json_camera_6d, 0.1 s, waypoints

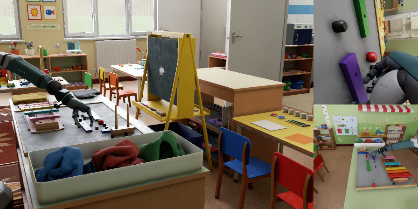R -346 100 1665, 27 90 -34, 90 -11 41, 26, tips 15 19 124, 15 76 125, 7 43 74. Base. Camera 534, 0 -97 -25
{"arm": {"position": [-0.346, 0.100, 1.665], "rotation": [-0.336, 0.422, 0.842, 0.903, -0.110, 0.415], "gripper": 0.026, "thumb": [0.015, 0.019, 0.124], "index": [0.015, 0.076, 0.125], "middle": [0.007, 0.043, 0.074]}, "base": [0.000, 0.000, 0.000]}

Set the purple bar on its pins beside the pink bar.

{"arm": {"position": [-0.346, 0.099, 1.665], "rotation": [-0.337, 0.419, 0.843, 0.903, -0.109, 0.415], "gripper": 0.019, "thumb": [0.015, 0.024, 0.124], "index": [0.015, 0.071, 0.125], "middle": [0.007, 0.043, 0.074]}, "base": [0.000, 0.000, -0.001]}
